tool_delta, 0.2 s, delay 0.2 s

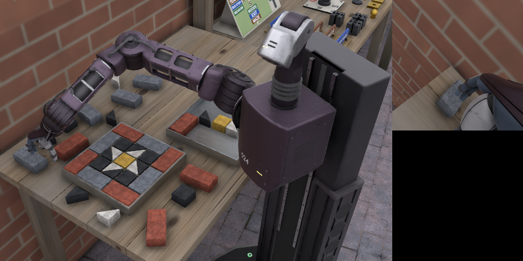R -440 905 948, 0 100 0, -90 0 44, 64, tips 13 1 105, 20 77 105, 5 77 105, -8 34 55, -18 33 50. Base. Camera 1002, 0 65 76, 100 0 0

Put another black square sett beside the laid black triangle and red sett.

R428571502500500527499t500500500i500500500m500500500r500500499l500500500 B500500500
